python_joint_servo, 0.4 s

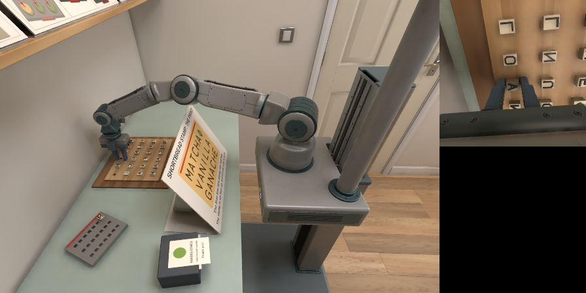R joints 18 78 29 40 -31 65 -89, 767 -113 33, 3 0 -100, -100 -1 -3, 26. Torso joints 614. Base. Camera 265 620 710, 6 -77 -64, -100 -5 -3
arm.servo_j([0.322, 1.356, 0.508, 0.706, -0.547, 1.138, -1.556])
arm.gripper.move(0.026)
torso.move(0.614)
base.move(0.000, 0.000, 0.000)

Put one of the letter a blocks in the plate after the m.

arm.servo_j([0.325, 1.358, 0.513, 0.702, -0.542, 1.139, -1.561])
arm.gripper.move(0.012)
